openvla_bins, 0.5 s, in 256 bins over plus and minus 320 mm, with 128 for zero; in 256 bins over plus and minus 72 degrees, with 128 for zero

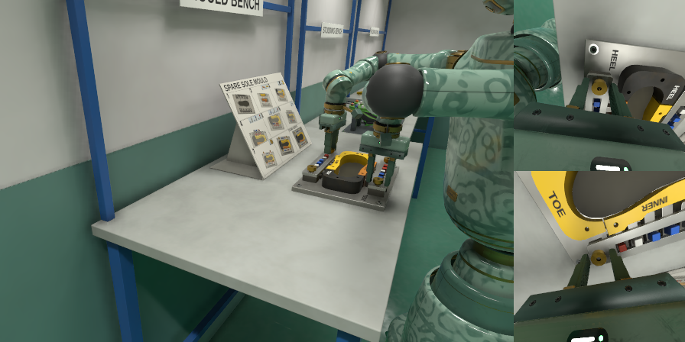R 247 -76 1157, -2 93 36, -57 29 -77, 36. L 324 22 920, -3 93 37, -83 -22 51, 36. Base. Camera 409, 3 -93 -37

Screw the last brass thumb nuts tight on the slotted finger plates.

128 128 128 128 144 134 0 128 128 128 127 144 134 0 128 128 128
